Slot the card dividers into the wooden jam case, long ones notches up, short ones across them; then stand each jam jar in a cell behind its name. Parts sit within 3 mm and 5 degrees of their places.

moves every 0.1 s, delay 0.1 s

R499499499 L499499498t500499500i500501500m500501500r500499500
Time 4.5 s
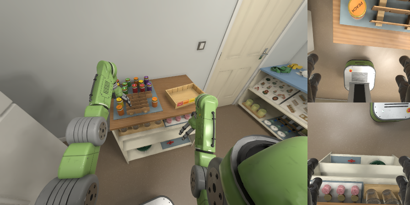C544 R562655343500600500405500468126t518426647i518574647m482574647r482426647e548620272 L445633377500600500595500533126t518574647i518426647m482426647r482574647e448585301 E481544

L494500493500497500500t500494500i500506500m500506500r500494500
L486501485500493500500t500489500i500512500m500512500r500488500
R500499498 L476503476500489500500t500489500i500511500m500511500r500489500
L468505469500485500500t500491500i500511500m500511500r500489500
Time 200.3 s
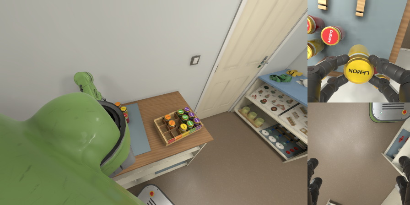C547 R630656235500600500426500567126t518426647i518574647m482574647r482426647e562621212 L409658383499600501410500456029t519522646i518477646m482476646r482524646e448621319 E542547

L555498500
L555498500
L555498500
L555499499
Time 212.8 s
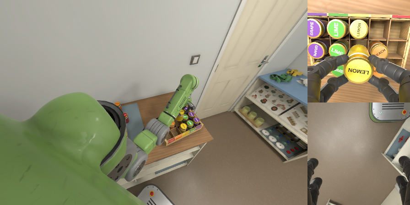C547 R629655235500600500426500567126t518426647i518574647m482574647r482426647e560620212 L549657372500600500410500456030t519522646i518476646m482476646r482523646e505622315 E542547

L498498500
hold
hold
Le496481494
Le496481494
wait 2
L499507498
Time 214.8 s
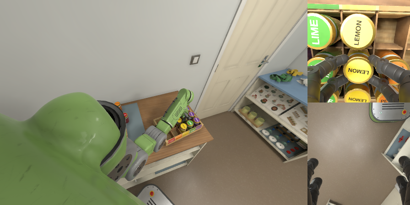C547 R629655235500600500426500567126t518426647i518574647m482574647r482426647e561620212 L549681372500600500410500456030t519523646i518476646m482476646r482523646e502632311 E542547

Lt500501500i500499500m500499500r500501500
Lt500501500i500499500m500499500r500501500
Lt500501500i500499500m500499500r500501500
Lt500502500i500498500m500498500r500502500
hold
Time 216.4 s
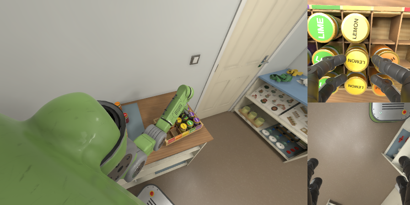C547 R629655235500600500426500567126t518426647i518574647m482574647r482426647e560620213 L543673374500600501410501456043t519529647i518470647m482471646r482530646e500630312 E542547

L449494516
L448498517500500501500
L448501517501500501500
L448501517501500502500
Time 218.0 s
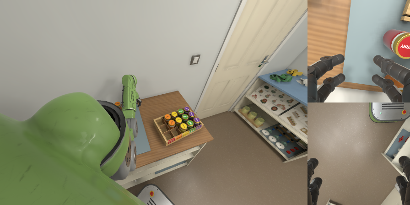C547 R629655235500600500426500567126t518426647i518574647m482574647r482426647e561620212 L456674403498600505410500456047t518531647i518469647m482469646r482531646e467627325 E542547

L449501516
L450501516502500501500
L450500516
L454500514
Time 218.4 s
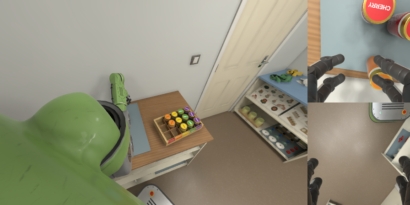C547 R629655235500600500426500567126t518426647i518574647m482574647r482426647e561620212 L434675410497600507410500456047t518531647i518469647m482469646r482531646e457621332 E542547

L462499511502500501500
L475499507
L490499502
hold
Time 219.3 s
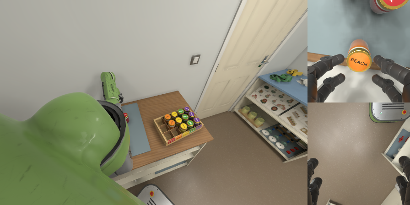C547 R629655235500600500426500567126t518426647i518574647m482574647r482426647e561620212 L423675414496600508410500456047t518531647i518469647m482469646r482531646e451616336 E542547

L501499498
hold
hold
hold
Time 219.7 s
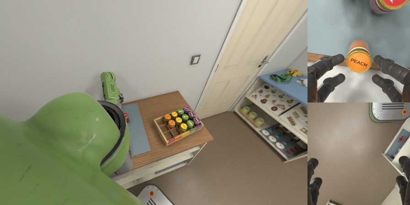C547 R629655235500600500426500567126t518426647i518574647m482574647r482426647e562620212 L423676414496600508410500456047t518531647i518469647m482469646r482531646e452617336 E542547

L500505499
L500512499t500497500i500503500m500503500r500498500
L500515498t500495500i500505500m500505500r500496500
L500513498t500495500i500505500
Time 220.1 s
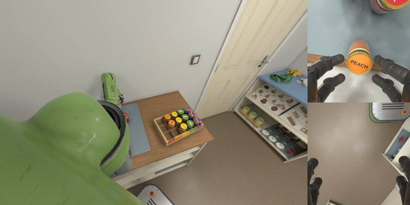C547 R629655235500600500426500567126t518426647i518574647m482574647r482426647e561620212 L423679414496600508410500456044t518529647i518470647m482470646r482531646e452618336 E542547

L500508498t500495500i500505500m500505500r500496500
Lt501500500i500505500m500505500r500496500
L500500499t500501500i500505500m500501500r500496500
Lt500498499i500502499m500501499r500499500
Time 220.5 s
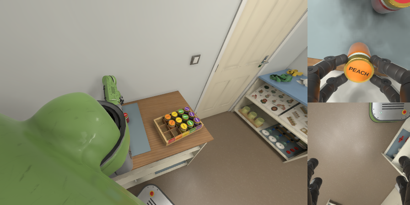C547 R629655235500600500426500567126t518426647i518574647m482574647r482426647e561620212 L423682414496600508410500456035t519526647i518475647m482475647r482527646e452618336 E542547

Lt500491498i500510497m500511497r500490498
Lt500485496i500519493m500520494r500481494
L500498499t500487496i500518494m500518494r500482494
L501495498m500517495
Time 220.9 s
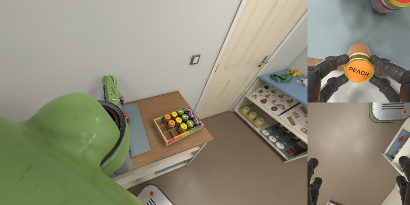C547 R629655235500600500426500567126t518426647i518574647m482574647r482426647e561620212 L423683414496600508410500456031t519524646i518477646m482477646r482525646e451618336 E542547

L503483497r500484495
L506470496i500518493m500518494r500483494
L518463489t500486495i500521492m500520493r500480493
L531463481t499484495i500523492m500522492r500478492
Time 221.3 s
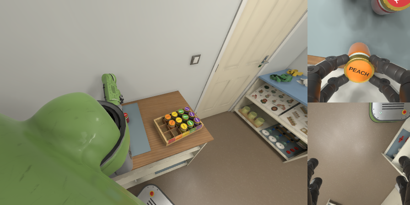C547 R630654235500600500426500567126t518426647i518574647m482574647r482426647e562620212 L426675413496600509410500456030t519524646i518477646m482477646r482525646e454619333 E542547

L541470476t499484494i500524491m500524491r500476491
L546478475499500500500
L549485474
L549489474
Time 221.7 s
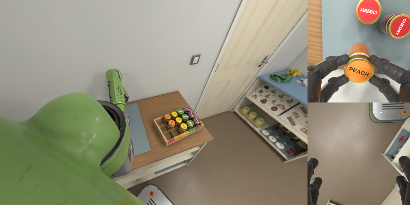C547 R629655235500600500426500567126t518426647i518574647m482574647r482426647e561620213 L443664404496599509410500456030t519523646i518478646m482477646r482525646e463624325 E542547

L549492474
L549493473
L549493472
L550493472
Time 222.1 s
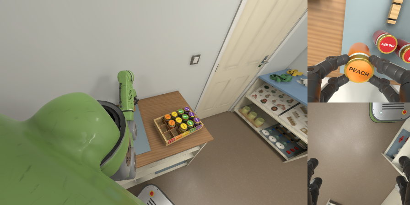C547 R629655235500600500426500567126t518426647i518574647m482574647r482426647e561620212 L464661393496600509410500456030t519523646i518478646m482477646r482525646e472627314 E542547

L550494473
L550494473
L549494473
L549494473
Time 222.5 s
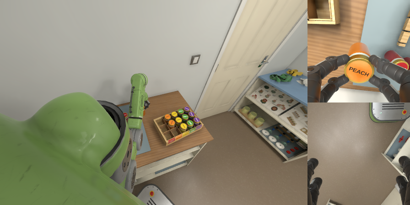C547 R629655235500600500426500567126t518426647i518574647m482574647r482426647e561620213 L485658382496600509410500456030t519523646i518478646m482477646r482525646e479628306 E542547

L549494473
L549494473
L549494473
L549494473
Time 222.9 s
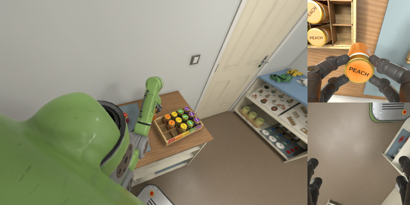C547 R629655235500600500426500567126t518426647i518574647m482574647r482426647e561620213 L506656371496600509410500456030t519523646i518478646m482477646r482525646e484626300 E542547

L549494473
L549495473
L549497473
L547499475
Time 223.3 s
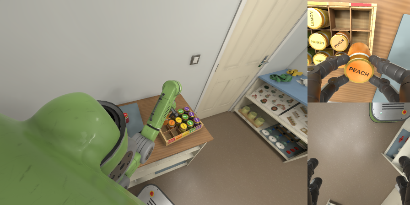C547 R629655235500600500426500567126t518426647i518574647m482574647r482426647e561620213 L527655360495600508410499456030t519523646i518478646m482477646r482525646e490623297 E542547

L539502479
L528505484
L514504491
L504501496
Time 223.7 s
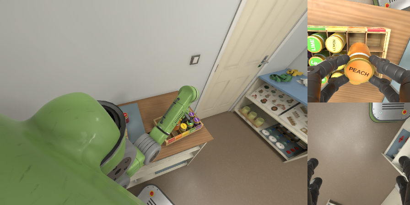C547 R629655235500600500426500567126t518426647i518574647m482574647r482426647e561620213 L542656352495600508410499456030t519523646i518478646m482477646r482525646e495624296 E542547

hold
hold
Le494483495
hold
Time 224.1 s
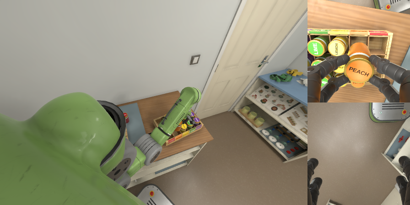C547 R629655235500600500426500567126t518426647i518574647m482574647r482426647e561620213 L542657352496600508410500456030t519523646i518478646m482477646r482525646e495624296 E542547

L499499500
hold
hold
L498498500
Le494482495
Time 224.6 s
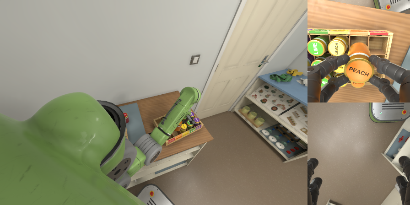C547 R629655235500600500426500567126t518426647i518574647m482574647r482426647e561620213 L542657352496600508410500456030t519523646i518478646m482477646r482525646e495624296 E542547

hold
L499504499
L500512499e499507498
L500520499e497509497
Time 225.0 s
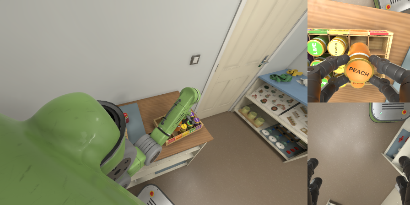C547 R629655235500600500426500567126t518426647i518574647m482574647r482426647e561620213 L542659352496600508410500456030t519523646i518478646m482477646r482525646e495626296 E542547

L499526499
L499526499
L499524499
L499524499
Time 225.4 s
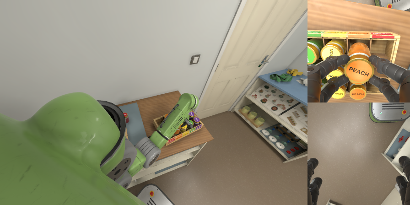C547 R629654235500600500426500567126t518426647i518574647m482574647r482426647e561619213 L542670352496600508410500456030t519523646i518478646m482477646r482525646e494632295 E542547

L499526499e496511496
L499524499
L499517499
L499508499
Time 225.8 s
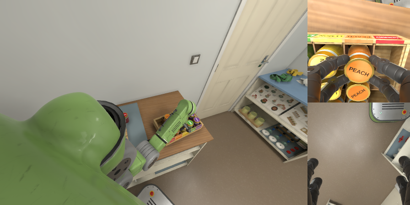C547 R629654235500600500426500567126t518426647i518574647m482574647r482426647e561620213 L542680352496600508410500456030t519523646i518478646m482477646r482525646e492636293 E542547

L499502499
L499500499t500492498i500512497m500512497r500488497
Lt500499500i500501500m500501500r500499500
Lt500501500i500499500m500499500r500501500
Lt500501500i500499500m500499500r500501500
Lt500502500i500499500m500499500r500501500
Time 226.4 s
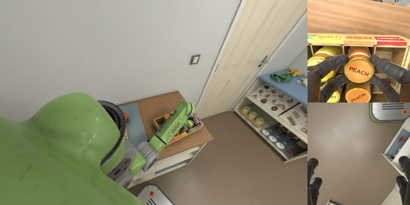C547 R629654235500600500426500567126t518426647i518574647m482574647r482426647e561620213 L542681352496600508410500456036t519527647i518475647m482474646r482527646e492637293 E542547

hold
Lt500501499i500499499
Lm500499499r500501499
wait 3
L499485499r500499500
L496472500t500503501i500495501m500496501r500502501
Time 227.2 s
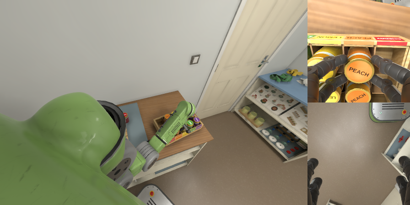C547 R629654235500600500426500567126t518426647i518574647m482574647r482426647e561620213 L542679352496600508410500456037t519527646i518474646m482473646r482528645e492636293 E542547

L482473504500501500500t500504501
L465483509499503500500r500503501
L453492512499503500500i500498500m500498500
L448498513499503500500
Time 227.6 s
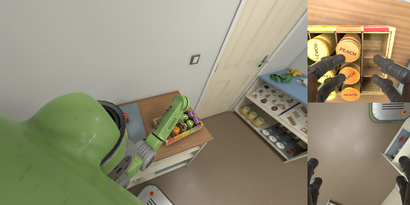C547 R629654235500600500426500567126t518426647i518574647m482574647r482426647e561620213 L530671355497600508409500459045t519531647i518470646m482469647r482531647e487633292 E542547

L446501514499503500500i500499500
L446502514499503500500
L447502514499503500500
L447502513499503501500
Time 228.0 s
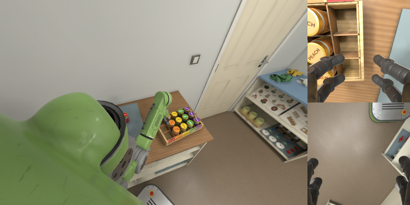C547 R629654235500600500426500567126t518426647i518574647m482574647r482426647e561620213 L508672361499600506407501464046t519531647i518469646m482469646r482531647e480633290 E542547

L446502514499504501500
L446502513499504501500
L446502514499503500500
L446502514499503500500
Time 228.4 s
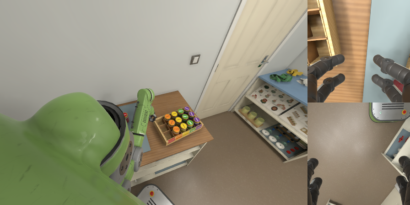C547 R629654235500600500426500567126t518426647i518574647m482574647r482426647e561620213 L485672367500600504405501469046t519531647i518469646m482469646r482531647e476632291 E542547

L446502514499503501500e490494511
L447501513500503501500e489493513
L446502513500503501500e488494515
L447502513499503501500e486495519
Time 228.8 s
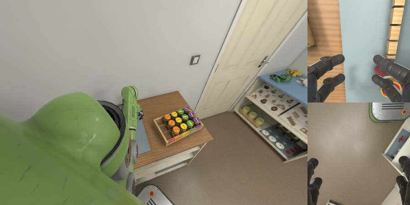C547 R629655235500600500426500567126t518426647i518574647m482574647r482426647e561620213 L462674373500600503404501473046t519531647i518469646m482469646r482531647e471630297 E542547

L446501514499504501500e484494521
L447502514499504501500e482493522
L447502514500503501500e480492522
L448501513500503500500
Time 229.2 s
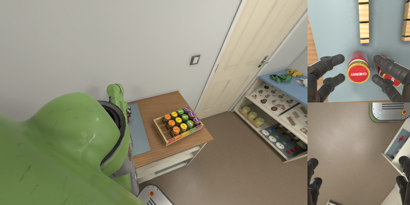C547 R629655235500600500426500567126t518426647i518574647m482574647r482426647e561620213 L440675379500600501402500478046t519531647i518469646m482469646r482531647e463627306 E542547

L455500511500503500500
L466500508500502501500
L481500504
hold
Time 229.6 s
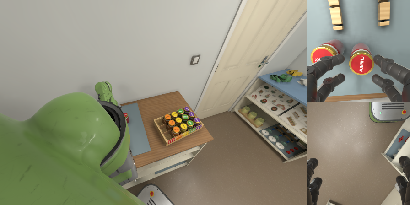C547 R630655235500600500426500567126t518426647i518574647m482574647r482426647e562620212 L425676382500600500402500481046t519531647i518469646m482469646r482531647e457624313 E542547

hold
hold
hold
hold
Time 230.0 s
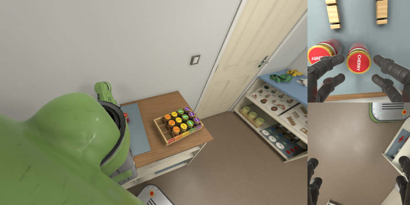C547 R629655235500600500426500567126t518426647i518574647m482574647r482426647e561620213 L425676383500600500402500481046t519531647i518469646m482469646r482531647e456624313 E542547

L500499498
hold
hold
hold
L501505499
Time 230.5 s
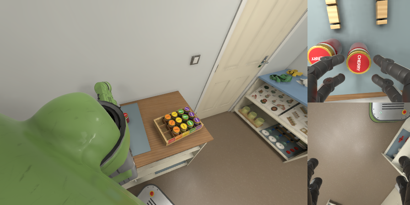C547 R629655235500600500426500567126t518426647i518574647m482574647r482426647e561620213 L425676382500600500402500481046t519531647i518469646m482469646r482531647e457624313 E542547

L500512499t500497500i500502500m500502500r500497500
L500515499t500495500i500505500m500505500r500495500
L499513499r500495500
L500509498t499495500i500505500m500505500r500495500
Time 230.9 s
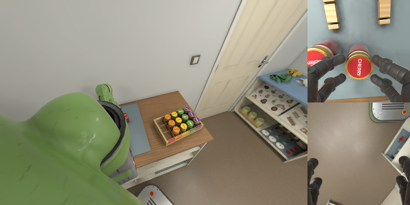C547 R629655235500600500426500567126t518426647i518574647m482574647r482426647e561620213 L425682383500600500402500481038t519527647i518473646m482472646r482527647e457627312 E542547

Lt499500500i500505500m500505500r500495500
L500501498i500505500r500499500
L500501499t500496499i500505499m500505499r500495499
L500500499t500488497i500513496m500513496r500485495
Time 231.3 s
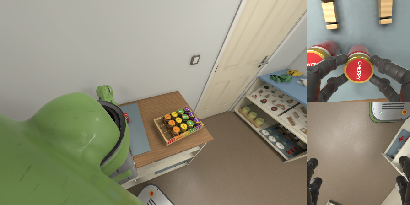C547 R629655235500600500426500567126t518426647i518574647m482574647r482426647e561620213 L425683383500600500402500481035t518526647i518476647m482475647r482526647e457627312 E542547

Lt500482494i500522492m500522492r500475491
L500499499t500482494i500524491m500523491r500475490
L500496499r500476491
L500485499
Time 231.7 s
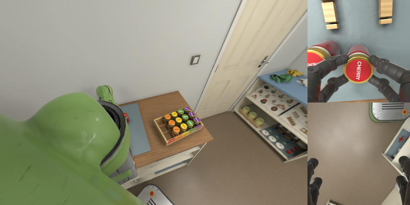C547 R630655235500600500426500567126t518426647i518574647m482574647r482426647e562620213 L426683382500600500402500481031t519523646i518476646m482476646r482523646e457627312 E542547

L500471499m500523491
L500457498
L502449497
L509448496
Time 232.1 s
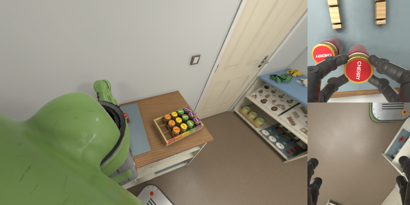C547 R629655235500600500426500567126t518426647i518574647m482574647r482426647e561620212 L426667382500600501402500481031t519523646i518476646m482476646r482523646e457621313 E542547

L519454494499499500500
L534468491499497500500
L545483489500496499500
L551493487500496499500
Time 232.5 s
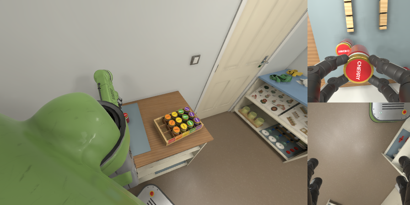C547 R630655235500600500426500567126t518426647i518574647m482574647r482426647e562620213 L439653379499600501403500478031t519523646i518476646m482476646r482523646e462615309 E542547

L552497486499496499500
L552498485499496499500
L552499486499496499500
L551499486499496500500e516501486
